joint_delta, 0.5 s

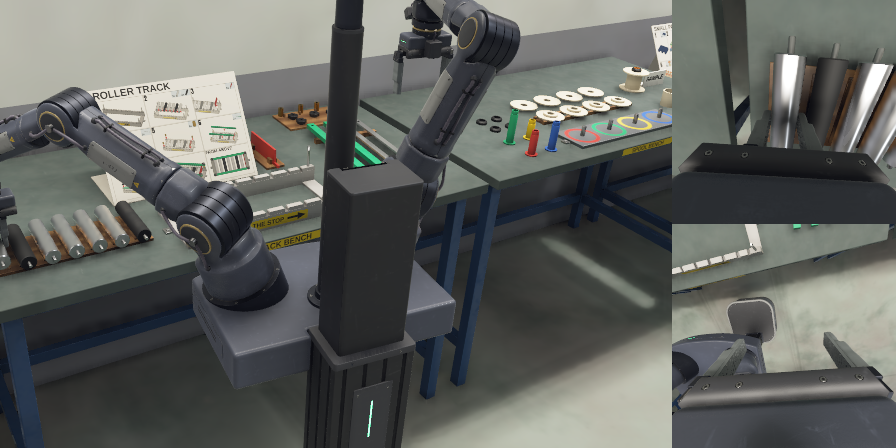R joints 14 -13 4 94 -19 95 -12, 294 -361 402, 0 0 -100, 0 -100 0, 110. L joints 32 54 -13 51 -5 62 -30, 515 574 47, 0 0 -100, 12 -99 0, 35. Torso joints 581. Base. Camera -1126 573 981, 77 -40 -49, -43 -90 6

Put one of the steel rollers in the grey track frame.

L393378485638474507574491
